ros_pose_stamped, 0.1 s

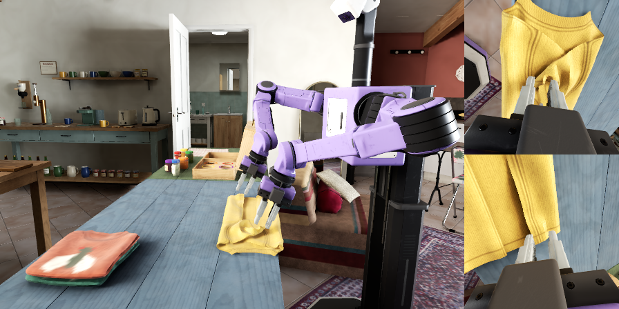R 469 -31 845, 40 -3 -92, 91 -8 40, 24. L 422 285 846, 36 -3 -93, 93 -9 36, 24. Base. Camera 512 1115 1197, 0 -98 -19, -100 0 0
right_pose: {position: {x: 0.4693, y: -0.0309, z: 0.8449}, orientation: {x: 0.720, y: 0.662, z: 0.139, w: 0.152}}
right_gripper: {position: 0.0236}
left_pose: {position: {x: 0.4218, y: 0.2854, z: 0.8465}, orientation: {x: 0.727, y: 0.662, z: 0.123, w: 0.134}}
left_gripper: {position: 0.0235}
base: {forward: 0.0000, left: 0.0000, turn_left: 0.000}

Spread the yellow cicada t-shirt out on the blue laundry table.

right_pose: {position: {x: 0.4586, y: -0.0299, z: 0.8683}, orientation: {x: 0.728, y: 0.670, z: 0.097, w: 0.107}}
left_pose: {position: {x: 0.4147, y: 0.2902, z: 0.8683}, orientation: {x: 0.752, y: 0.649, z: 0.077, w: 0.082}}
base: {forward: -0.0001, left: -0.0001, turn_left: 0.000}
